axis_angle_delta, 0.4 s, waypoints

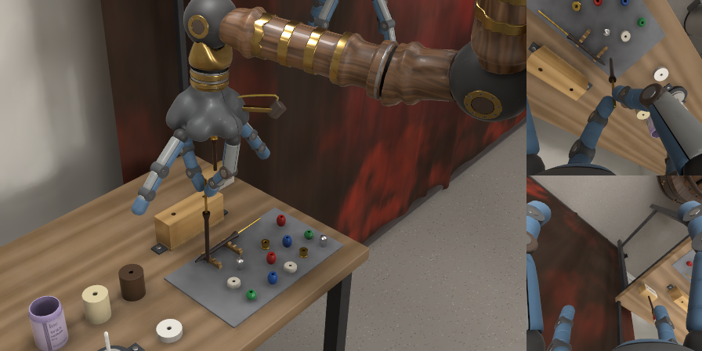R 659 -230 278, 0 0 -100, 0 100 0, 195, tips 0 -110 179, 109 0 179, 0 109 179, -109 0 179. L 543 262 191, 0 9 -100, -100 -7 0, 1, tips 0 10 178, 141 0 162, 0 -11 178, -140 0 162. Camera -237 864 852, 61 -57 -55, -68 -73 0

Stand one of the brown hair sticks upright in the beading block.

right rotation: -0.57 -0.76 -0.32 0.1
left position: 2.4 -1.7 3.9; rotation: -0.92 0.06 0.39 1.3; gripper: 0.0; thumb: 0.0 -0.5 -0.3; index: -1.3 0.0 0.9; middle: 0.0 0.8 -0.5; ring: 1.4 0.0 0.9
